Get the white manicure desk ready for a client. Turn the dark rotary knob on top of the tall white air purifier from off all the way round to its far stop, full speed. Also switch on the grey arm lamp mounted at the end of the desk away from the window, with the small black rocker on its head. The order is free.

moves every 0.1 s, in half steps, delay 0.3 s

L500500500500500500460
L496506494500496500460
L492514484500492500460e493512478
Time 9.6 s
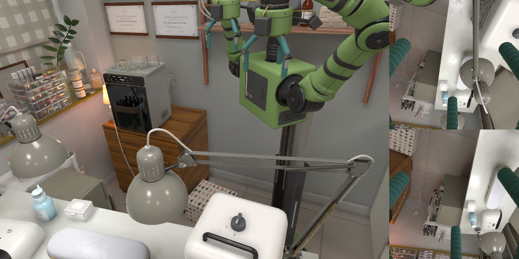C531 R521558467500600500536500407102e525529531 L542560410500600500536500407102e603538410

L483534462500476500500e489520468
L472554435500456500500
L462570417500438500500
L458576411500426500500
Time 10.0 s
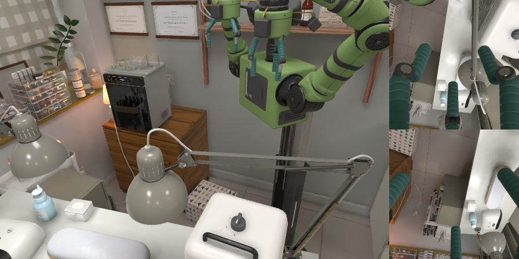C531 R521558468500600500536500407102e525529531 L542561409500600500539500408060e602538409

L460574417500422500500
L464568423500420500500
L468564429498418500500
L470562431498418500500
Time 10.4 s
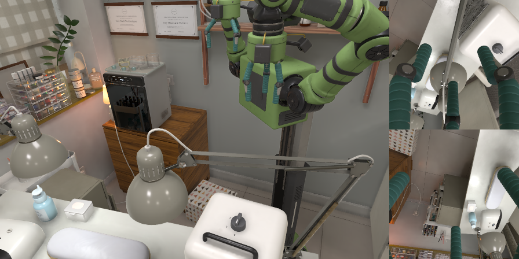C531 R521558467500600500536500407102e525529531 L536570398500600500564500423060e600542404

L470562433498418500500e475514477
L470564435500420502500e473514477
L470566435500420502500e473522469
L470566435498418502500e469524471
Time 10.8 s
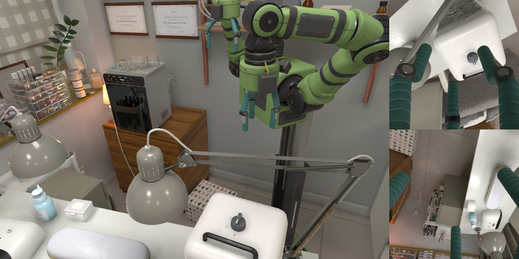C531 R521558468500600500536500407102e525529531 L530583384501600500594499466060e596543401

L472568435498418500500
L470570435498418500500
L470578433500420500500e459530471
L468584431500420500500e455534469
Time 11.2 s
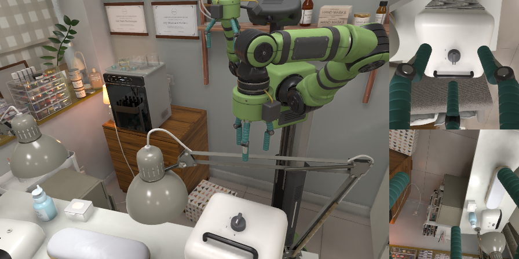C531 R521558467500600500536500407102e525529531 L525594373500600500599500513060e591546397

L470590433500426500500
L473590439498436500500
L481576456498452502500
L487556472498470502500
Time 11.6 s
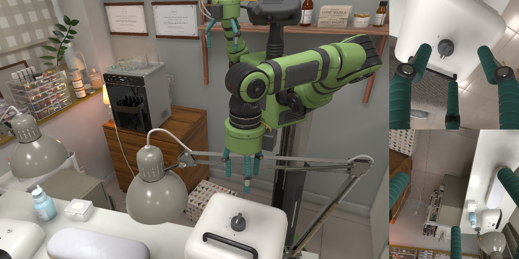C531 R521558468500600500536500407102e525529531 L519607362500600501582499557060e583550392

L492532486500484502500
hold
hold
hold
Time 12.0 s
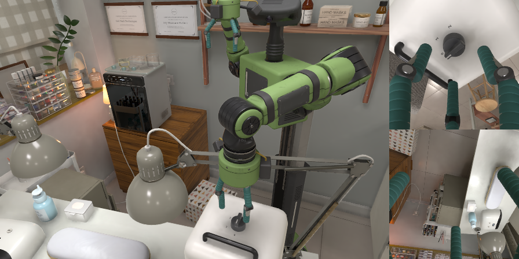C531 R521558467500600500536500407102e525529532 L516619354500600500564500577060e577555389

L500502500
L502514500
L502528502
L504542502
L502550502
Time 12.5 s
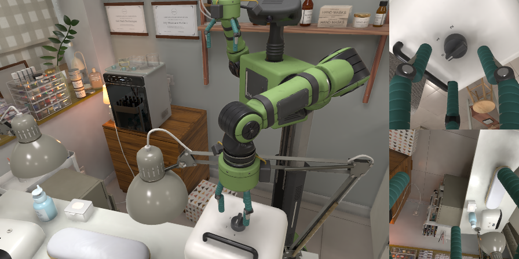C531 R521558467500600500536500407102e525529532 L516621354500600500563500578060e576556388

L502546500
L500538500
L500522500
hold
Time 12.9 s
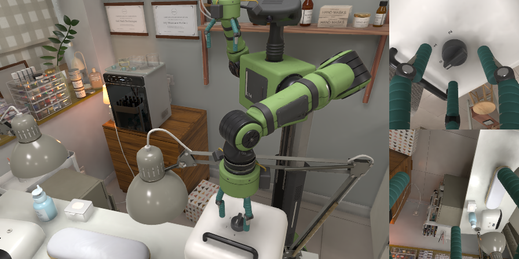C531 R521558468500600500536500407102e525529532 L516626354500600500563500578060e576558387

hold
L500500500500500500466
L500500500
L500500500
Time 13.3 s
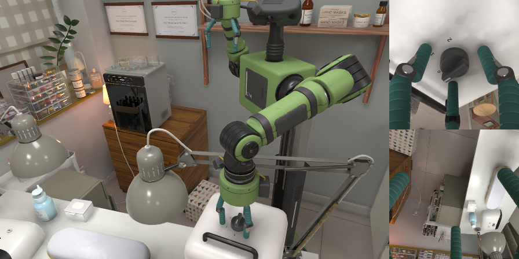C531 R521558467500600500536500407102e525529532 L516631354500600500563500578060e576559386

hold
L500500500500504500500
L500500500500524500500
L500500500500552500500
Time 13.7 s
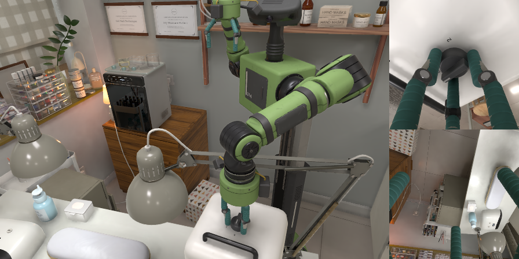C531 R521558468500600500536500407102e525529532 L516631354500600500563500578035e576559386

L500500500500588500500
L500500500500616500500
L500500500500632500500
L500500500500638500500
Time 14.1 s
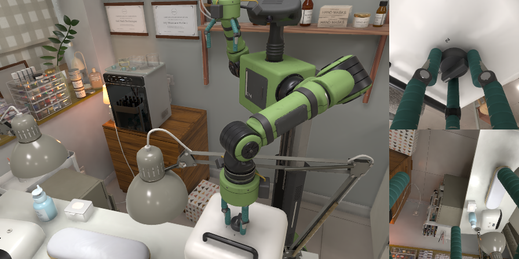C531 R521558467500600500536500407102e525529532 L516631354500600500568500573035e577560386

L500500500500640500500
L500500500500642500500
L500500500500642500500
L500500500500638500500
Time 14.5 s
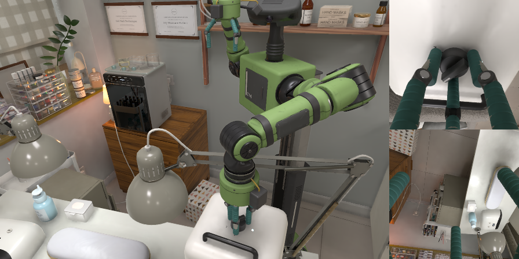C531 R521558467500600500536500407102e525529532 L516631354500600500598500517035e579563383

L500500500500616500500
L500500500500590500500e508528488
L498500502502558500500e508544482
L498500502502534500500e508552480
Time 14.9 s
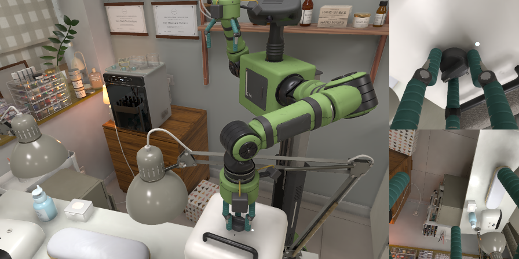C531 R521558467500600500536500407102e525529532 L516631354500600500574500433035e580567381

L500500500500516500500e508552480
L494502506502512500500e502558482
L492502508502510500500e498568482
L496500506500510500500e494576482
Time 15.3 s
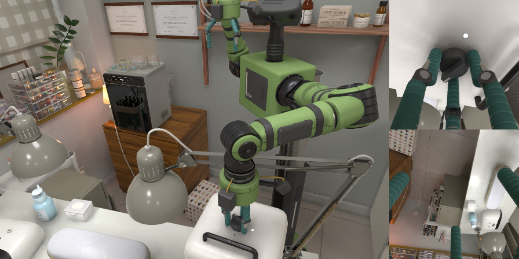C531 R521558467500600500536500407102e525529531 L516631354500600500539500408035e581573379

L502500502500506500500e498566486
L506500502
hold
hold
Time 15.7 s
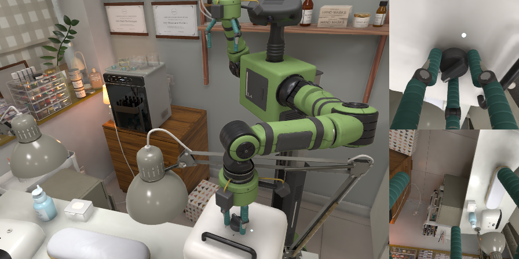C531 R521558467500600500536500407102e525529531 L516631354500600500533499406035e581583376

hold
hold
hold
L504498502500500500500
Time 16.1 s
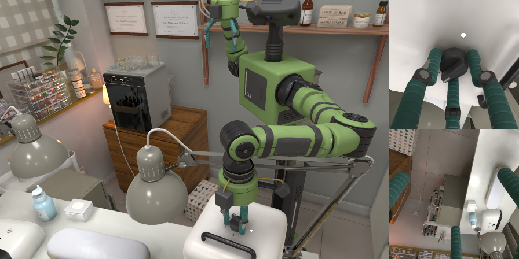C531 R520558467500600500536500407102e525529532 L515631354500600499533499405035e581589375

hold
hold
hold
hold
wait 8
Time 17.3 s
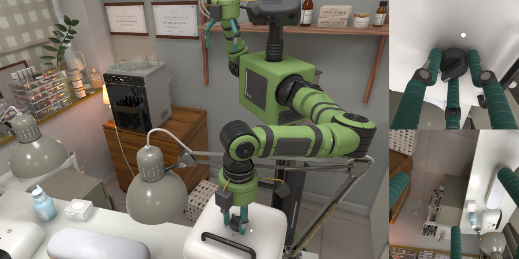C531 R521558467500600500536500407102e525529532 L515631354500600499533499405035e581589375

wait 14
R494508496498500502460 L502498502500500500525
R480522486494500506460 L502496502
R453544469484498512460 L502486500
R425566452476496517460e451512525 L498470500500500502500
R407580442465494523460e433520532 L488442502502498510500
R402584436459494529460e427524538 L472418505506496520500e500462508
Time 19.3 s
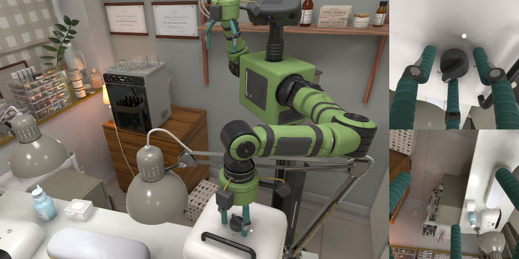C531 R520559467499600499536499407091e524529532 L516631354500600499533499406059e581588375

R404582432453494533460e437522542 L452414513509492530500e502454510
R408578430449492535500e453518541 L436426516509490538460e502456510
R410576428447492537500 L423448522511488544460e502470506
R410576426445492539500 L417464520511486546460e508486504
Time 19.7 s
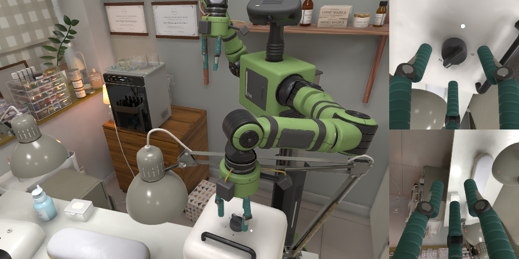C531 R506571458487598483539489408017e515532536 L514623354495600501533502406060e581586375

R408576422445492539500 L413476520511488546460
R412572422447492539500 L415482520511488544478
R428560432455492531500 L425486520509490538500e506504498
R447548445465492523500 L440490517507492532500e506502498
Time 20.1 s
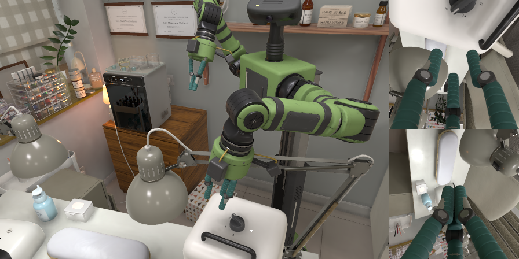C531 R490584446469584455546472416002e508534541 L503613358472596505537516409022e582580377

R461540457474492517500e499508456 L452492515505494526500
R463538459478494517500e447540469 L454494515505494524500
R451544443474496519500 L431494524507492526500
R434548424467496521500 L401496532507492530500e470492503
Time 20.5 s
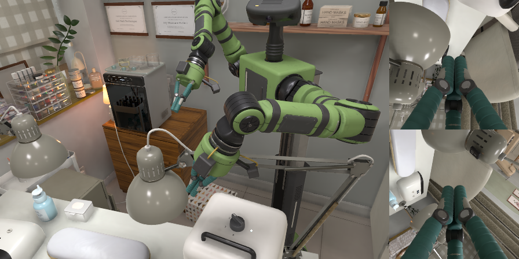C531 R477595434457561434556460427002e511534536 L490610361451587508538529412002e582580377

R428550412470496519500 L387500539505494524500e448480509
R436544412474496517500 L391506539
R458532429 L419510534
R477520449 L449510527
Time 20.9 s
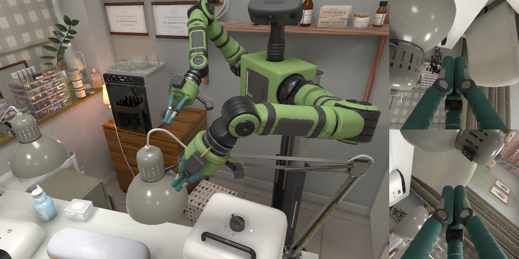C531 R470603425454547425562457435002e498544530 L480609365438578509536538415002e580580377

R491506472 L478504515
L494500508
hold
hold
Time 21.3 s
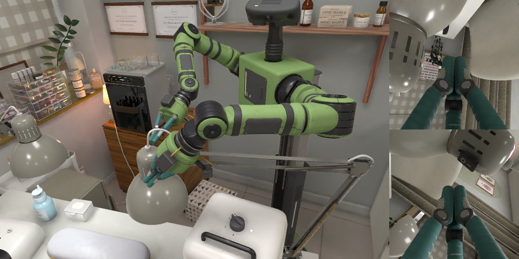C531 R461609414452535420566455440002e488559522 L464610370434574509535542416002e571577379

hold
hold
R500500492 L500500506
R500498486 L500500512
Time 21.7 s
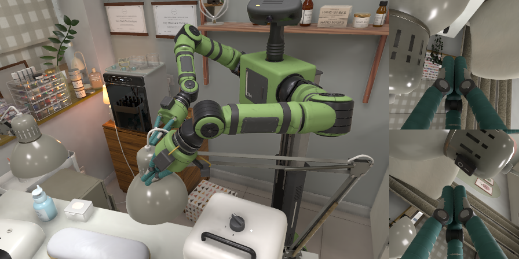C531 R460610411452534419567455441002e488560521 L463610372433574509535542416002e569577379

R501500478 L500500520
R499500474 L497500524
R499500472 L497500524
R501500474 L499500524
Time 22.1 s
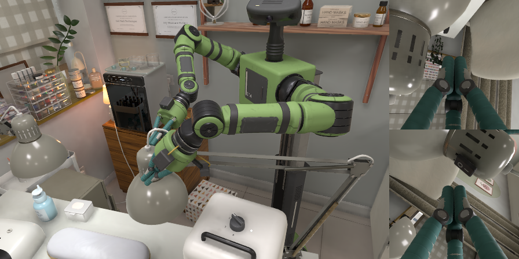C531 R460610410452535419567455441002e488561520 L463611372433574509535542416002e569576379

R501500478 L499500522
R500500484 L499498522
R500500488 L500500518
R500500488 L499500524
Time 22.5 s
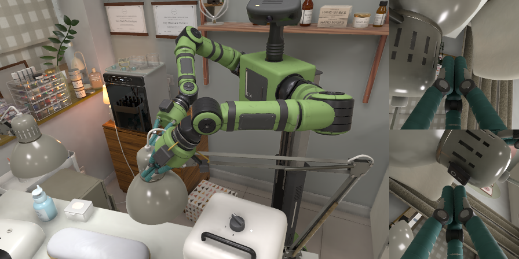C531 R460610406452535419567455441002e489562516 L462611376433574509535542416002e570576379

R500500486
L499500524
hold
hold
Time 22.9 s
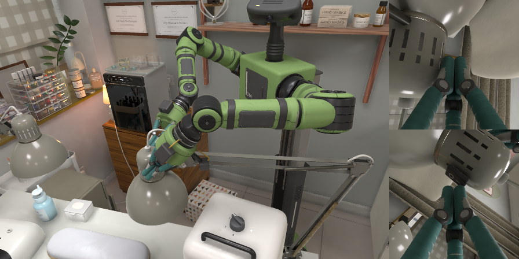C531 R460610405452535420567455440002e490562515 L462611377433574506537540416002e570575379

R500502498 L500498506
R502500508 L500498492
R503500524 L505494478
R507496546e487484540 L511488462
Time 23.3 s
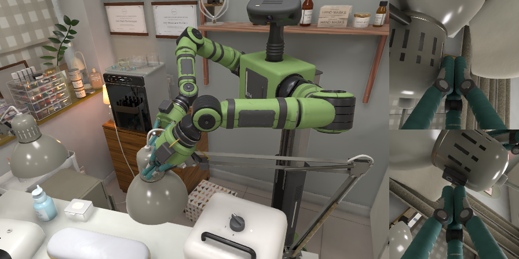C531 R460609404452535420567455441002e490562514 L462611378433574506537540416002e570575379

R516486576e484470568 L529472449
R527478603e488458592 L545454443
R539470619e493454606 L559436441
R545466623500500500540e495460614 L565430448500500500540
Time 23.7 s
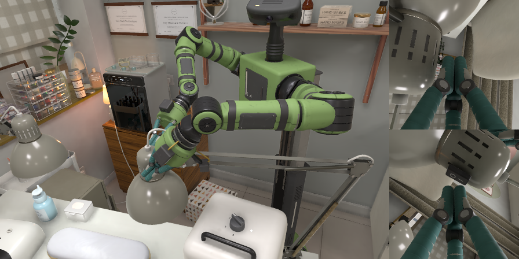C531 R460610407452535420567455441002e489561517 L463610375433574509535542416002e570575379

R547466619500500500540e501464612 L565428454500500500540
R543468609500500500540e510468602 L561432459500500500540
R534476583500500500540 L549448469500500500540
R525482557500500500540 L535464479500500498540
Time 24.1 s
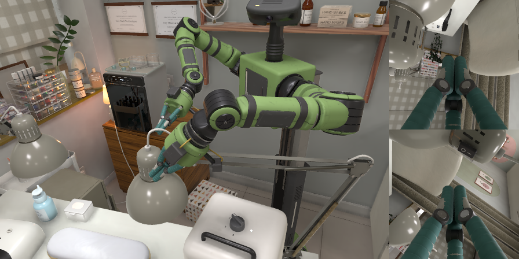C531 R466605425452534419567455441002e487555534 L471601365433574509535542416002e575575379

R513492530500500500540 L518482488500500498540
R506496512500500500537 L506492494500500500537
hold
hold
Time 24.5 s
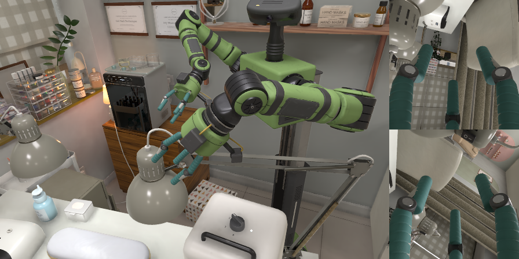C531 R472601440452534419567455441057e488550548 L480592360433573509535542416057e579574379

hold
hold
L500500500
hold
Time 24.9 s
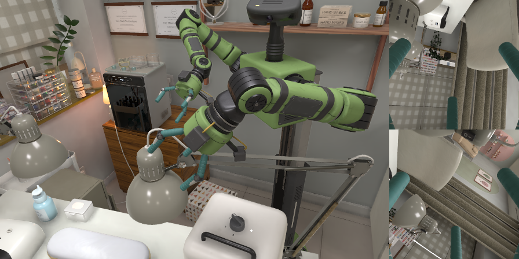C531 R473600442452534419567455441102e489550550 L481590359433574509535542416102e580574379

hold
hold
hold
hold
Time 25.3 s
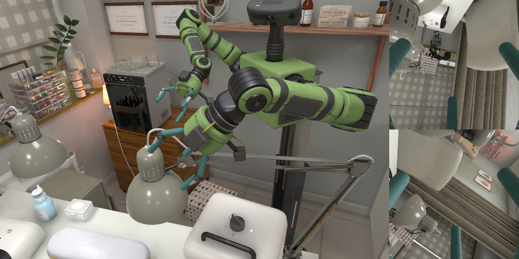C531 R473600442452534419567455441102e489550550 L481590359433574509535542416102e580574379

hold
hold
hold
hold
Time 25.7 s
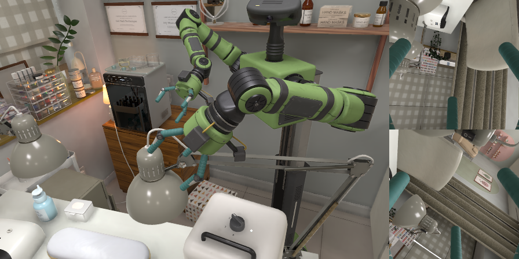C531 R473600442452534419567455441102e489550550 L481590359433574509535542416102e580574379

done
